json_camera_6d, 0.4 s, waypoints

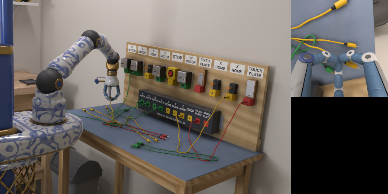R -204 20 2167, -8 97 22, 11 -21 97, 0, tips 0 -10 131, 8 1 133, -7 1 133. Base. Camera 582, 7 -97 -23
{"arm": {"position": [-0.204, 0.020, 2.167], "rotation": [-0.991, -0.101, 0.092, 0.112, -0.214, 0.970], "gripper": 0.000, "thumb": [0.000, -0.010, 0.131], "index": [0.008, 0.001, 0.133], "middle": [-0.007, 0.001, 0.133]}, "base": [0.000, 0.000, 0.000]}

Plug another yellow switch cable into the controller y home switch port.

{"arm": {"position": [-0.211, 0.004, 2.126], "rotation": [-0.968, -0.130, 0.215, 0.240, -0.218, 0.946], "gripper": 0.000, "thumb": [0.000, -0.006, 0.128], "index": [-0.004, -0.002, 0.125], "middle": [0.005, -0.003, 0.125]}, "base": [0.000, 0.000, 0.000]}
